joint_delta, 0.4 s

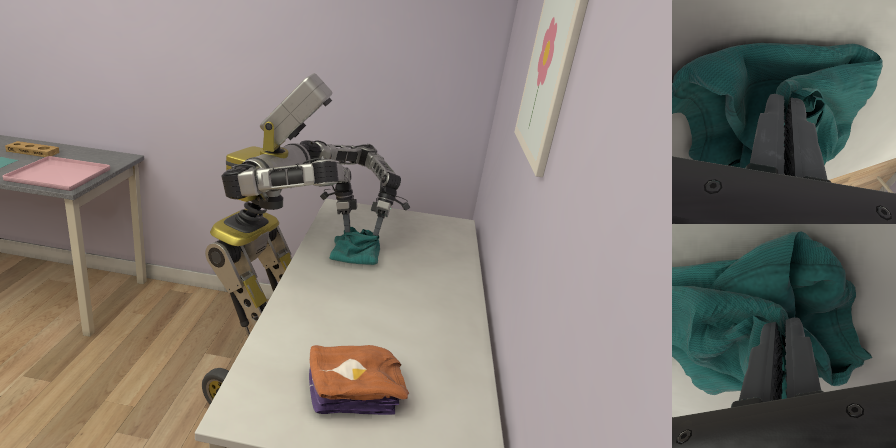R joints 106 -20 -105 94 -88 76 -87, 293 152 853, 24 -4 -97, -33 94 -12, 5. L joints 73 66 -79 114 -79 67 60, 398 192 853, 3 -48 -88, 29 -84 46, 3. Torso joints 331. Base. Camera 1130 -1558 1735, -42 81 -41, 87 49 8

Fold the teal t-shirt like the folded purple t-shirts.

R490467503470497495508502 L477541505501524479446499 B500500500
